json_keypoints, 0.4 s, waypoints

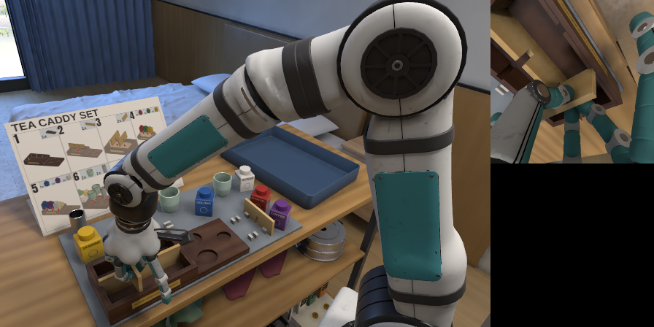R 523 103 99, 19 -4 -98, 26 97 1, 3, tips 0 -10 146, 89 -29 145, 5 8 146, -6 8 146, -90 -29 145. Camera 89 378 651, 48 -72 -51, -80 -59 8
{"arm": {"points": [500.8, 107.0, 216.6, 520.4, 91.5, 98.6, 526.4, 113.9, 99.0], "thumb": [0.0, -9.8, 145.6], "index": [89.1, -28.8, 144.9], "middle": [5.3, 7.6, 146.2], "ring": [-5.9, 7.8, 145.8], "little": [-89.6, -28.9, 145.1]}}

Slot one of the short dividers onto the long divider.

{"arm": {"points": [506.3, 105.1, 185.5, 520.5, 82.2, 66.9, 531.1, 121.6, 67.5], "thumb": [0.0, 19.0, 122.5], "index": [88.8, -28.7, 145.0], "middle": [-11.7, -17.4, 123.2], "ring": [9.0, -11.2, 128.8], "little": [-89.6, -28.7, 145.2]}}
